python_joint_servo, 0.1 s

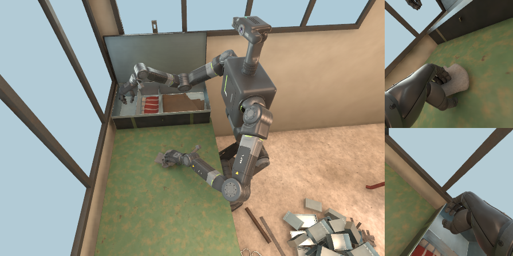R joints 51 16 -18 81 23 -85 7, 630 -209 1064, 7 1 -100, 99 14 7, 17, tips 15 31 124, 21 63 125, 4 63 125, -13 63 122, -27 65 110. L joints 37 50 -78 107 25 -28 32, 393 109 824, 13 -14 -98, -69 70 -20, 50, tips 15 -14 124, 21 -79 125, 4 -79 125, -13 -80 121, -28 -82 110. Torso joints 394. Base. Camera 392 777 1933, -10 -63 -77, -99 16 0
right.servo_j([0.886, 0.280, -0.306, 1.414, 0.405, -1.484, 0.130])
right.gripper.move(0.017)
right.move_thumb(0.015, 0.031, 0.124)
right.move_index(0.021, 0.063, 0.125)
right.move_middle(0.004, 0.063, 0.125)
right.move_ring(-0.013, 0.063, 0.122)
right.move_little(-0.027, 0.065, 0.110)
left.servo_j([0.654, 0.867, -1.366, 1.871, 0.428, -0.480, 0.559])
left.gripper.move(0.050)
left.move_thumb(0.015, -0.014, 0.124)
left.move_index(0.021, -0.079, 0.125)
left.move_middle(0.004, -0.079, 0.125)
left.move_ring(-0.013, -0.080, 0.121)
left.move_little(-0.028, -0.082, 0.110)
torso.move(0.394)
base.move(0.000, 0.000, 0.000)

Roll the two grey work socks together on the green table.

right.servo_j([0.888, 0.279, -0.306, 1.412, 0.405, -1.484, 0.130])
right.move_middle(0.004, 0.064, 0.125)
right.move_little(-0.027, 0.066, 0.110)
left.servo_j([0.658, 0.861, -1.378, 1.857, 0.440, -0.483, 0.553])
left.gripper.move(0.049)
left.move_thumb(0.015, -0.016, 0.124)
left.move_index(0.021, -0.078, 0.125)
left.move_middle(0.004, -0.078, 0.126)
left.move_ring(-0.013, -0.078, 0.121)
left.move_little(-0.028, -0.081, 0.109)
